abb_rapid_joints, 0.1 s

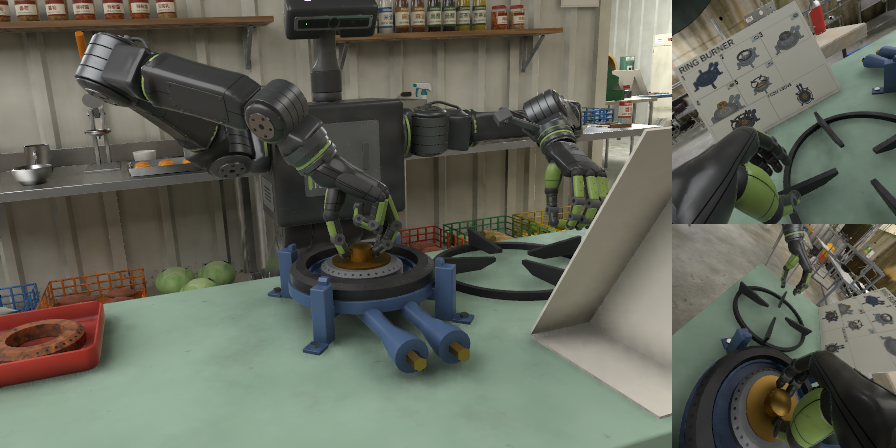R joints 129 38 -129 98 -33 47 131, 465 -101 91, 0 0 -100, 16 99 0, 33, tips 10 23 123, 24 74 126, 5 68 124, -10 42 57, -22 41 52. L joints 82 84 -72 132 -112 60 -123, 429 274 73, 15 -22 -97, -99 0 -15, 32, tips 15 -23 124, 21 -71 125, 4 -70 125, -12 -71 121, -27 -73 110. Torso joints 260. Base. Camera 1195 -368 325, -92 29 -25, 31 95 -5
T_ROB_R: MoveAbsJ [128.9,37.7,-128.8,98.0,-33.3,46.9,131.1], vmax, fine, tool0;
T_ROB_R: g_MoveTo 32.7;
T_ROB_R: Set_thumb [9.9,23.0,123.3];
T_ROB_R: Set_index [23.8,73.7,125.6];
T_ROB_R: Set_middle [5.1,67.7,124.1];
T_ROB_R: Set_ring [-10.4,42.4,56.6];
T_ROB_R: Set_little [-21.8,41.3,51.6];
T_ROB_L: MoveAbsJ [82.4,84.4,-71.6,132.4,-112.0,60.4,-122.5], vmax, fine, tool0;
T_ROB_L: g_MoveTo 32.1;
T_ROB_L: Set_thumb [15.3,-23.2,124.0];
T_ROB_L: Set_index [21.5,-70.6,125.5];
T_ROB_L: Set_middle [4.0,-70.0,125.0];
T_ROB_L: Set_ring [-12.3,-70.8,121.1];
T_ROB_L: Set_little [-27.1,-72.8,109.6];
Set_torso [259.8];
Set_base [0.0,0.0,0.0];

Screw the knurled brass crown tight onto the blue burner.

T_ROB_R: MoveAbsJ [129.7,37.5,-128.3,97.3,-32.8,48.3,131.3], vmax, fine, tool0;
T_ROB_R: g_MoveTo 51.2;
T_ROB_R: Set_thumb [15.9,14.1,124.3];
T_ROB_R: Set_index [23.7,78.3,125.7];
T_ROB_R: Set_middle [7.1,82.7,125.1];
T_ROB_R: Set_ring [-10.4,40.4,63.6];
T_ROB_R: Set_little [-20.8,39.3,57.6];
T_ROB_L: MoveAbsJ [82.4,84.2,-71.7,132.3,-112.1,60.4,-122.6], vmax, fine, tool0;
T_ROB_L: Set_thumb [15.3,-23.0,123.9];
T_ROB_L: Set_index [21.5,-71.2,125.4];
T_ROB_L: Set_middle [3.3,-70.7,125.0];
T_ROB_L: Set_ring [-12.3,-71.6,121.1];
T_ROB_L: Set_little [-27.1,-73.0,109.5];
Set_base [0.1,0.0,0.0];
